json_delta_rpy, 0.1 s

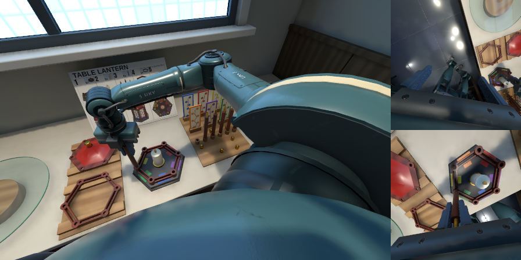R 454 -140 928, 0 0 -100, -73 -68 0, 16. L 329 262 1200, -1 0 -100, 48 -88 0, 110. Base. Head -49 48. Camera 81 -60 1372, 44 -51 -74, -76 -66 0

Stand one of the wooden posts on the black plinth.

{"right": {"position": {"x": -0.7, "y": -0.6, "z": -2.2}, "grip": 0.00}}
